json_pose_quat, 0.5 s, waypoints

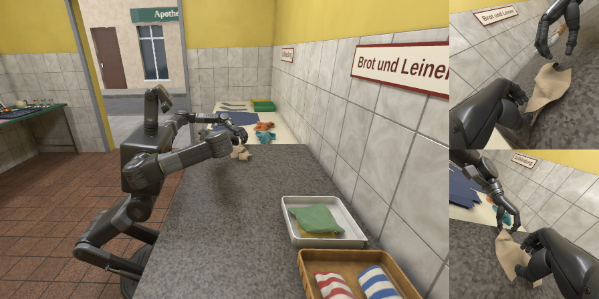R 438 263 73, 36 31 -88, 68 56 47, 36, tips 15 22 124, 21 72 125, 4 72 125, -12 73 122, -27 75 109. L 513 402 34, 29 -37 -88, -54 69 -47, 25, tips 15 -27 124, 21 -67 125, 4 -66 125, -12 -65 122, -27 -68 109. Base. Camera 381 -968 604, 1 91 -41, 100 -3 -3
{"right": {"position": [0.438, 0.263, 0.073], "rotation": [0.099, 0.411, 0.879, 0.221], "gripper": 0.036, "thumb": [0.015, 0.022, 0.124], "index": [0.021, 0.072, 0.125], "middle": [0.004, 0.072, 0.125], "ring": [-0.012, 0.073, 0.122], "little": [-0.027, 0.075, 0.109]}, "left": {"position": [0.513, 0.402, 0.034], "rotation": [0.079, -0.317, 0.917, -0.230], "gripper": 0.025, "thumb": [0.015, -0.027, 0.124], "index": [0.021, -0.067, 0.125], "middle": [0.004, -0.066, 0.125], "ring": [-0.012, -0.065, 0.122], "little": [-0.027, -0.068, 0.109]}, "base": [0.000, 0.000, 0.000]}

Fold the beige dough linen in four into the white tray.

{"left": {"gripper": 0.009, "thumb": [0.015, -0.035, 0.124], "index": [0.021, -0.058, 0.125], "middle": [0.004, -0.056, 0.125], "ring": [-0.012, -0.053, 0.122], "little": [-0.028, -0.059, 0.109]}}
